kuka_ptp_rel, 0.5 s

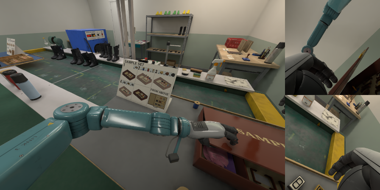R joints 1 120 -10 89 93 -52 55, 457 -615 200, -4 4 -100, 67 -74 -6, 51, tips 15 14 124, 21 80 125, 4 80 125. L joints 83 2 -94 98 46 -5 28, 320 -269 166, -6 -73 -68, 6 68 -73, 36, tips 15 -22 124, 21 -73 125, 4 -73 125. Torso joints 292. Base. Head 0 37. Camera 161 0 490, 80 0 -60, 0 -100 0

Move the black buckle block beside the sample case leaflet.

R: PTP_REL {A1 -15.01, A2 2.25, A3 8.03, A4 -5.34, A5 -1.05, A6 1.76, A7 5.48}
R: GRIP(55.9)
R: SET_thumb({thumb_x 0.7, thumb_y -2.4, thumb_z 0.0})
R: SET_index({index_x 0.1, index_y 1.4, index_z -0.1})
R: SET_middle({middle_x 0.0, middle_y 2.0, middle_z 0.0})
L: GRIP(35.8)
L: SET_thumb({thumb_x -0.1, thumb_y 1.0, thumb_z 1.2})
